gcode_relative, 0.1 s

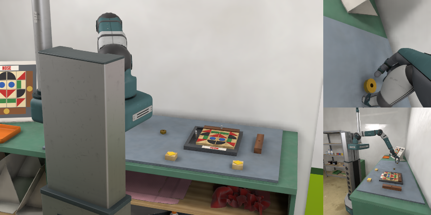R 576 418 36, 14 -12 -98, 61 79 -1, 28, tips 15 17 124, 15 76 126, 6 43 74. Base. Camera -1081 -833 821, 82 47 -33, 51 -86 2

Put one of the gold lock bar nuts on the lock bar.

G91 G1 X0.0 Y0.0 Z0.0 A0.0 B0.0 C0.0 S27.5
